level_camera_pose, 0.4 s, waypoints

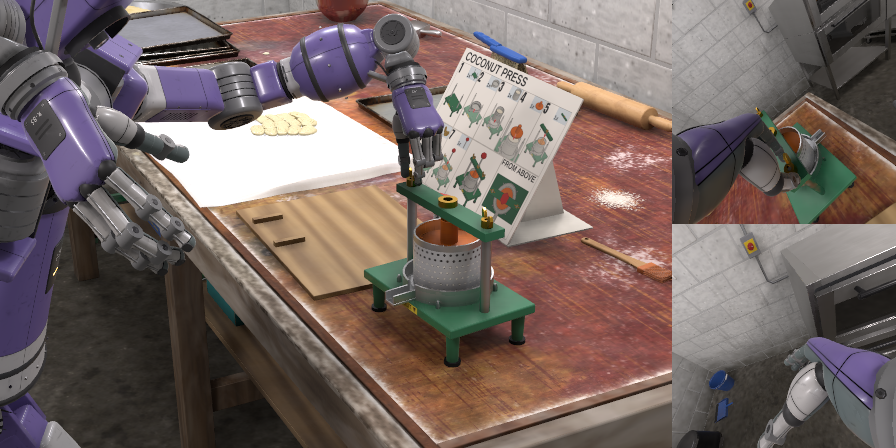R -144 354 881, 73 61 30, 10 34 -94, 96, tips 15 -12 123, 21 106 124, 4 106 125, -13 107 122. L 108 648 1687, 0 100 -1, -33 1 94, 12, tips 21 -28 125, 15 -66 125, 6 -44 74, -10 -40 66. Base. Camera 1678, -1 40 92, 100 3 0
R464588470573561530510534406096t500500500i500500500m500500500r500500500 L527662672500600499467501594012t500500500i500500500m500500500r500500500 B500500500

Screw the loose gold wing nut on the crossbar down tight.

L526661672500600500440500580000t475498496i501505498m500500501
